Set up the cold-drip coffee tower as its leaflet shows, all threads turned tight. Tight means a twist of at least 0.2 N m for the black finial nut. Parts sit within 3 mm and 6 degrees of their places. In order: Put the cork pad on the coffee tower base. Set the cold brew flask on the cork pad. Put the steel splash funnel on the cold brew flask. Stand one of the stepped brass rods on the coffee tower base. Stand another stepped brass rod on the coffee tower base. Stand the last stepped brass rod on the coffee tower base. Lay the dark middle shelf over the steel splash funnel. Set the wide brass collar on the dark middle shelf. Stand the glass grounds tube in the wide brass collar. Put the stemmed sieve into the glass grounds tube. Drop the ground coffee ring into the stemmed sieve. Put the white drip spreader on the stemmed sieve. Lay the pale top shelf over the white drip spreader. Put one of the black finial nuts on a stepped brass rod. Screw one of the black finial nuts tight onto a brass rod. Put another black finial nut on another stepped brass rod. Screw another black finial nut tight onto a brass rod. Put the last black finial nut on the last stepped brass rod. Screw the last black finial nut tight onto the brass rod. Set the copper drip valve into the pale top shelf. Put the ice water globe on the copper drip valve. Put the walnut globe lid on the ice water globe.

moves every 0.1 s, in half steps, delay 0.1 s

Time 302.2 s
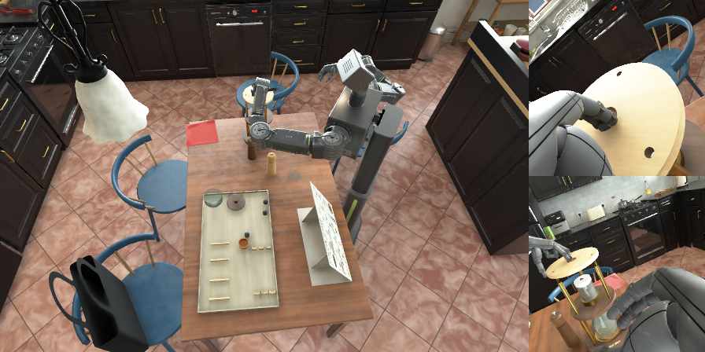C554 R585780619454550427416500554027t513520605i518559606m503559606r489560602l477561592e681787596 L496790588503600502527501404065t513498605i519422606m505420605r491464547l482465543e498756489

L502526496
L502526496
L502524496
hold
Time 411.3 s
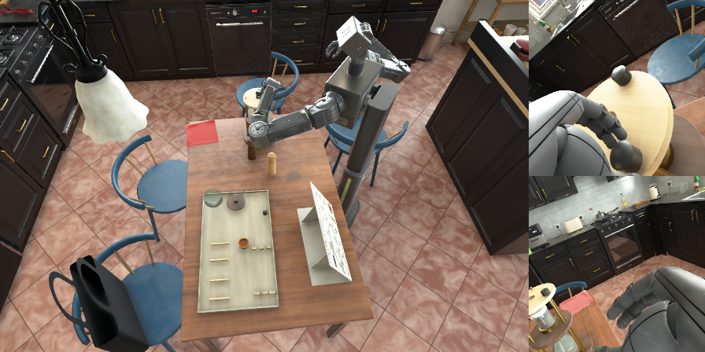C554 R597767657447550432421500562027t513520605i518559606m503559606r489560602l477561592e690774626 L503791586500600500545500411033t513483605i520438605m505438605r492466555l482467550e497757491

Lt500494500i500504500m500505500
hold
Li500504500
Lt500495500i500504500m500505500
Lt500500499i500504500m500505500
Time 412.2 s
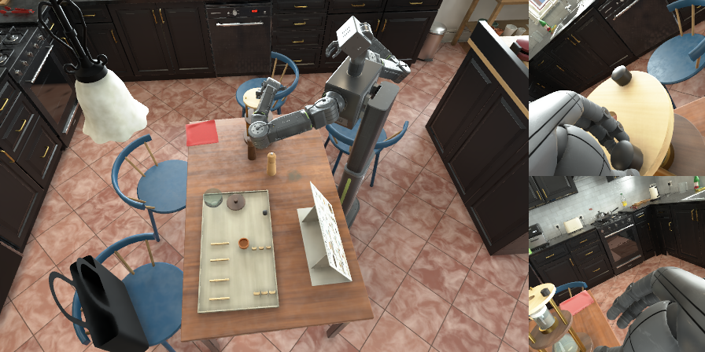C554 R597767657447550432421500562027t513520605i518559606m503559606r489560602l477561592e690774626 L503791586500600500545500411022t513480604i520444605m505447606r492466555l482467550e497757491

Li500504499
Lt500491498r500500497
Lt500491498i499505499m500504498l500500498
Li499506499r500500498
Lr500500498l500500498
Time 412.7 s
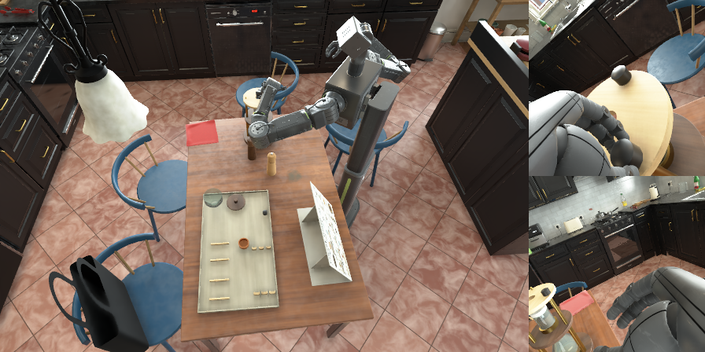C554 R597767657447550432421500562027t513520605i518559606m503559606r489560602l477561592e690774626 L503791586500600500545500411019t513477604i520444605m505446605r492466552l482467547e497757491

Lr500500498l501500498
Lt500490498r500500498
L502498500500506500500t500489497r500500498l500499498
L502498502500512500500r500500498l500500498
L502500502498538500500l500500498
L502500500498574500500i499506498r500499498l500499499
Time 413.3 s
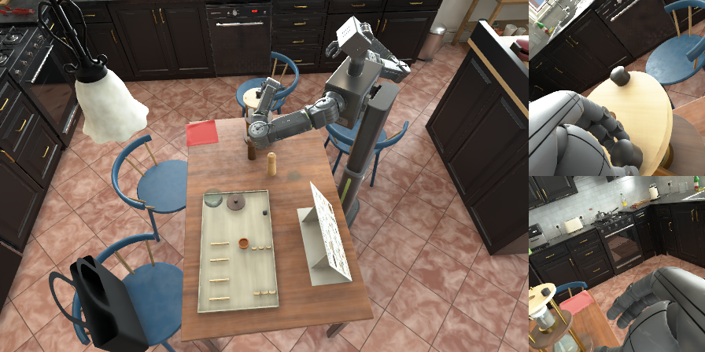C554 R597767657447550432421500562027t513520605i518559606m503559606r489560602l477561592e690774626 L503791586500600500542500409019t513477605i520444605m505446605r492466549l482466544e497756491

L500500498500604500500t501489497m500504498
L500500498502618500500t501487496i499507498m500505498
L498500498502624500500r499499499l500499499
L500500500502626498500
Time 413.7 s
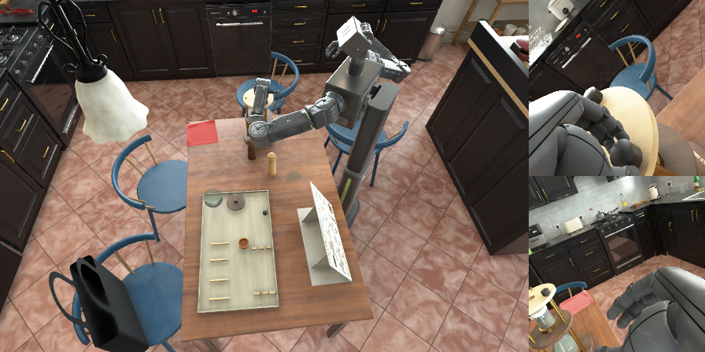C554 R597767657446550432421500562027t513520605i518559606m503559606r489560602l477561592e690774626 L503791586499600499491499400019t513476604i520444605m505447604r492465547l482465543e497755490

L500500500502626498500e482484570
L502500500502628498500e479454582
L504500498502626498500e479426592
L506500500500624498500e483386606
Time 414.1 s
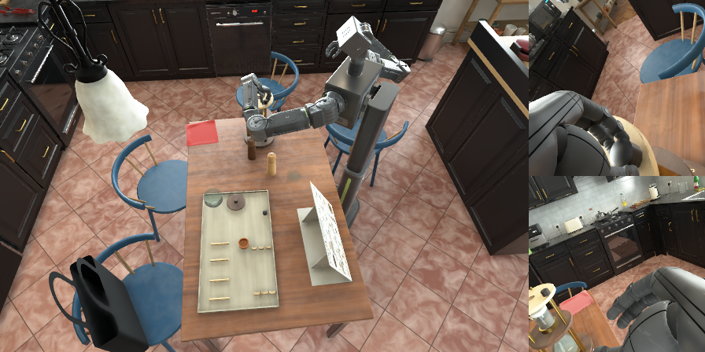C554 R597767657447550432421500562027t513520605i518559606m503559606r489560602l477561592e690774626 L503791587499600500425500434018t513476604i520444605m505447604r491465547l482465542e495752501

Re496506500 L502500498500604500500e497364604
L496498496498564502500
Le504446536
hold
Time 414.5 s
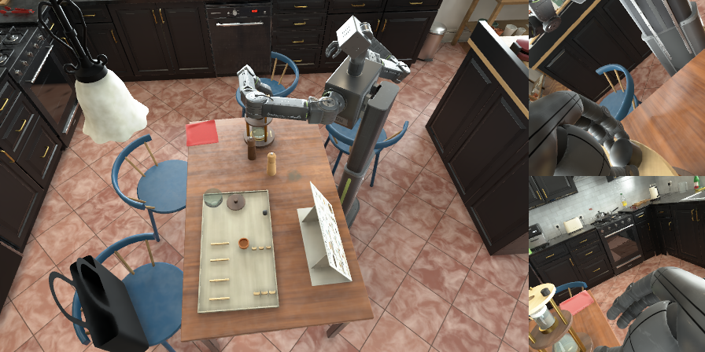C554 R597767657446550432421500562027t513520605i518559606m503559606r489560602l477561592e690774625 L503791587500600501400500490018t513476604i520444605m505447604r491465547l482465542e493733517

hold
L500500494500500500500
hold
hold
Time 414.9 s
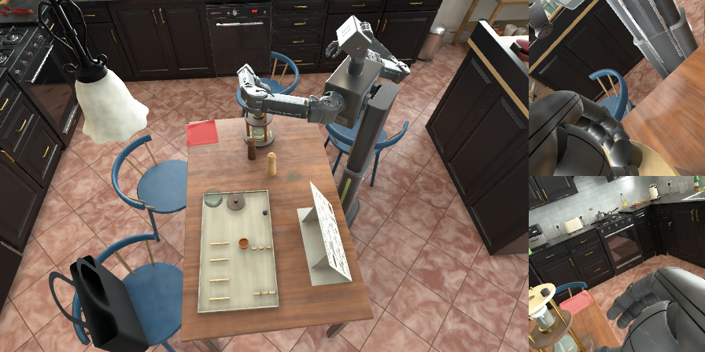C554 R597767657447550432421500562027t513520605i518559606m503559606r489560602l477561592e690774625 L503791587500600500400500493018t513476604i520444605m505446605r491465547l482465542e494731518

L502500498500484500500t500493498i499504499m500503499
L502500496500464500500t500499500i500501500m500501500
L500500496500430500500t500501500i500499500m500499500e500490444
L500500494502402500500t501501500i500498500m500498500
L500498496502382500500t501502500i500497500m500497500e507472412
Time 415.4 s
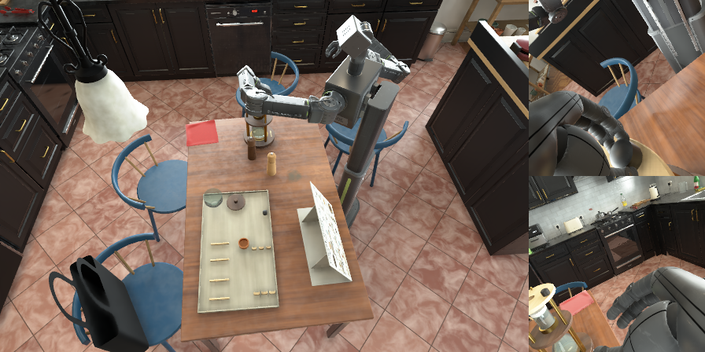C554 R597767657447550432421500562027t513520605i518559606m503559606r489560602l477561592e690774625 L503791587500600500403500475020t512477604i520443605m505446605r491465547l482465542e493731513

L502498496502374500500t501503500i500497500m500497500
L502496496502376500500m500497500e520438432
L502498498502380500500t500502500e522430458
L502496500504392500500t500502500m500498500r500502502l500501501
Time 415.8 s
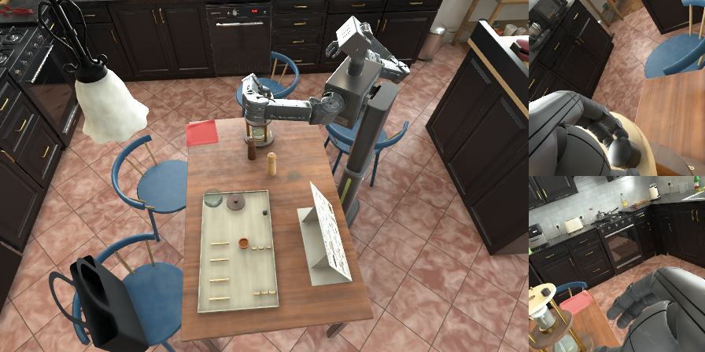C554 R597767657447550432421500562027t513520605i518559606m503559606r489560602l477561592e690775625 L502792586499600499444498417026t513480604i520440605m505442605r491465547l482465542e495724499

L504496500504404500500m500498500r500501505l500502504e524420508
L506496498502414498500l500501503e512460504
L506498498502408498500r500500503l501501505e494524490
L502498498502392500500r500499503
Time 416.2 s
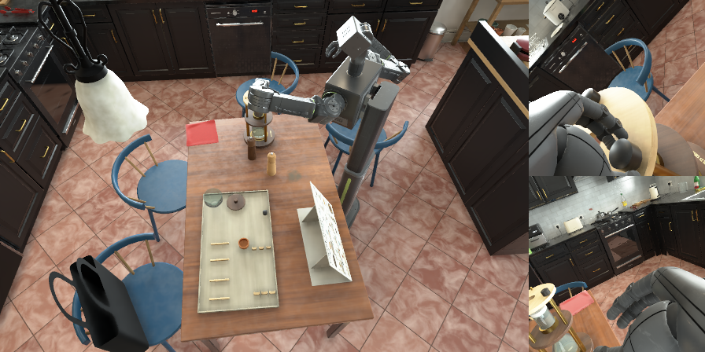C554 R597767657447550432421500562027t513520605i518559606m503559606r489560602l477561592e690775626 L503792586500600499502499400029t513481604i520440605m505440605r491466551l481466545e499712498

L496496500504378504500r500499503l501501503
L496494500504372504500l500501502
L500494502502372504500r500500502l500500501e495488600
L502496502500372502500l500500501e515446632
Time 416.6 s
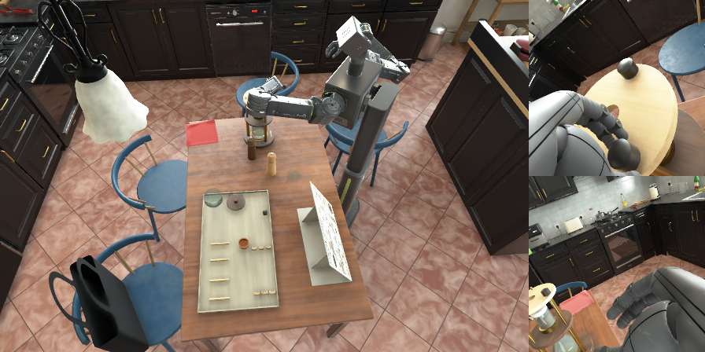C554 R597767657447550432421500562027t513520605i518559606m503559606r489560602l477561592e690775626 L503791586501600499564499423029t513482604i520440605m505440605r491465554l482467549e496719501

L502498500498372502500r500501501e541410654
L500498498498370502500e565400658
L500496496496370504500e583408653
L500496496496372504500e579438634
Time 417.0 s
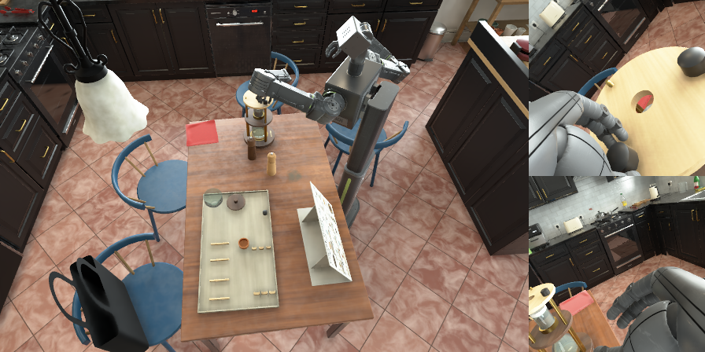C554 R597767657447550432421500562027t513520605i518559606m503559606r489560602l477561592e690775625 L503792587502600500599498489029t513482604i520440605m505440605r491466555l482467550e501707524

L500496496498402502500e557466592
L500496496498442502500
hold
hold
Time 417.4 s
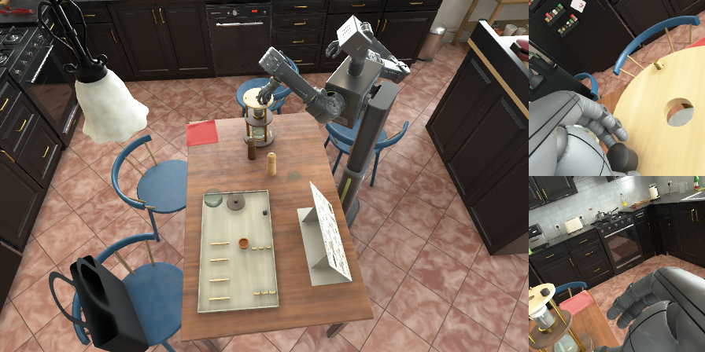C554 R598767658447550432421500562027t513520605i518559606m503559606r489560602l477561592e690775625 L503791587500600500588500548029t513482604i520440605m505440605r491466555l482467550e512699541

L502500496500500500500
Lt500499500i500501500
L504500496t500495500i500505500m500504500
L504498494500502500500
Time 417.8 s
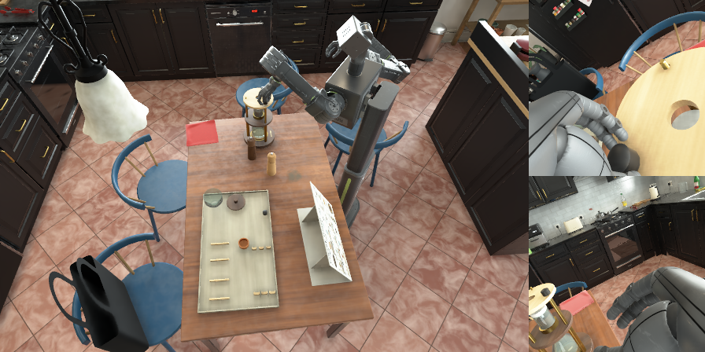C554 R597767657447550432421500562027t513520605i518559606m503559606r489560602l477561592e690775625 L503791587500600500586500550029t513482604i520440605m505440605r491466555l482467550e512699542

L502498492500506500500i500505500m500504500
L502498492500512500500t499498500i499500500m500499500
L500500494500542500500t500488497i499504499m500504499r500500499l501500499
L500500494500580498500t501478493i498509497m500508497r500500497l501500498
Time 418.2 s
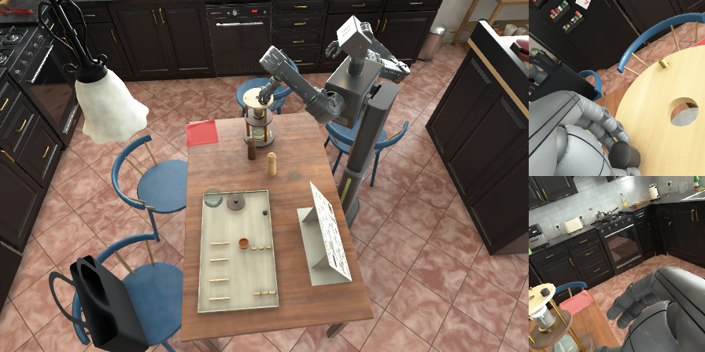C554 R597767657447550432421500562027t513520605i518559606m503559606r489560602l477561592e690775625 L503791586500600499588501548022t514479605i520445605m505444605r491466555l482467550e512699542

L500500496500612498500t502474490i499513496m500511496
L502498496502626498500t502475490i498514495m500510496l501500498e457514394
L504498496502632498500i498516495m500511496r500500498l501500498e433556356
L504498496502632500500t501479492i498515495m499510496r500500498e427592334
